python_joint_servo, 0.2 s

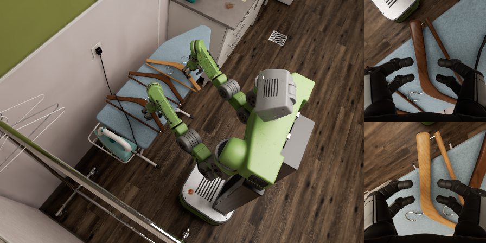R joints 21 2 81 28 125 142 41, 525 -373 939, 0 0 -100, 46 89 0, 44, tips 18 -30 131, 18 30 131, -18 30 131, -18 -30 131. L joints -20 13 64 38 118 150 12, 556 25 946, 1 0 -100, 58 82 1, 43, tips 18 30 131, 18 -29 131, -18 -29 131, -18 30 131. Torso joints 690. Camera 154 625 2257, 16 -44 -88, -85 -51 10
right.servo_j([0.375, 0.027, 1.406, 0.490, 2.175, 2.477, 0.707])
right.gripper.move(0.044)
right.move_thumb(0.018, -0.030, 0.131)
right.move_index(0.018, 0.030, 0.131)
right.move_middle(-0.018, 0.030, 0.131)
right.move_ring(-0.018, -0.030, 0.131)
left.servo_j([-0.349, 0.221, 1.109, 0.661, 2.052, 2.626, 0.218])
left.gripper.move(0.043)
left.move_thumb(0.018, 0.030, 0.131)
left.move_index(0.018, -0.029, 0.131)
left.move_middle(-0.018, -0.029, 0.131)
left.move_ring(-0.018, 0.030, 0.131)
torso.move(0.690)

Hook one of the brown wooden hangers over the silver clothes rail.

left.servo_j([-0.366, 0.213, 1.077, 0.705, 2.041, 2.637, 0.330])
left.move_thumb(0.018, 0.029, 0.131)
left.move_index(0.018, -0.030, 0.131)
left.move_middle(-0.018, -0.030, 0.131)
